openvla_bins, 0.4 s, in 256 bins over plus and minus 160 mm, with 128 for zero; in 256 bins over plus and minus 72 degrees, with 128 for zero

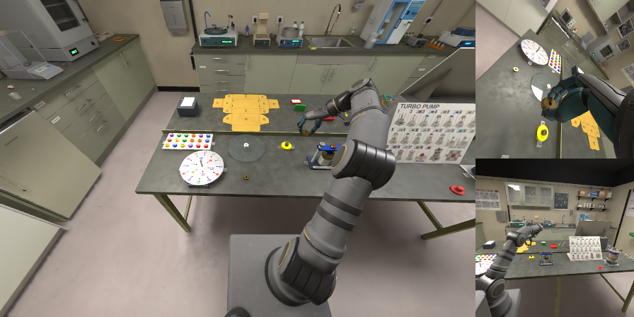R 282 -113 658, -5 63 78, -94 -30 19, 21, tips 13 21 105, 20 55 105, 6 54 105. Base. Head 0 50. Camera 687, 0 -64 -77

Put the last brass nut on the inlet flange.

128 128 128 128 128 128 19 128 128 128 128 128 128 128 128 128 125 43 128 128 128
